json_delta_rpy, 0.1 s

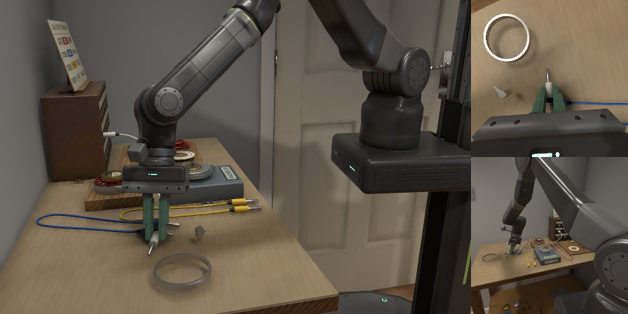R 621 311 17, 4 29 -96, 99 -16 0, 13. Base. Camera 529 975 363, -7 -95 -30, -100 8 -1

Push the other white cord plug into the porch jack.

{"arm": {"position": {"x": 0.3, "y": 0.7, "z": 14.3}, "rotation": {"roll": 0.3, "pitch": 0.2, "yaw": -1.0}, "grip": 0.00}}
